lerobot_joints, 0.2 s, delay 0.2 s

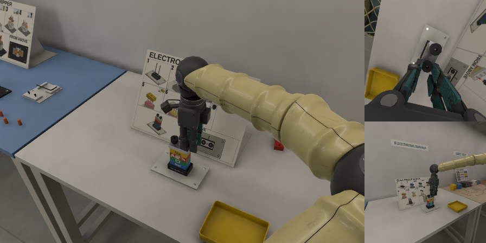R joints 117 28 65 99 113 77 -38, 741 -35 141, -1 0 -100, 98 19 -1, 23. Torso joints 579. Base. Camera 200 -351 744, 65 41 -64, 54 -84 1
{"j1.pos": 117.2, "j2.pos": 28.2, "j3.pos": 65.5, "j4.pos": 98.9, "j5.pos": 112.8, "j6.pos": 76.7, "j7.pos": -38.4, "grip.pos": 20, "t1.pos": 579.5, "forward.pos": 0.0, "left.pos": 0.0, "turn_left.pos": 0.0}

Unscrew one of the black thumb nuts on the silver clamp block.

{"j1.pos": 113.2, "j2.pos": 28.4, "j3.pos": 70.5, "j4.pos": 96.9, "j5.pos": 109.8, "j6.pos": 80.4, "j7.pos": -83.8, "grip.pos": 0, "t1.pos": 579.6, "forward.pos": 0.2, "left.pos": 0.0, "turn_left.pos": 0.0}
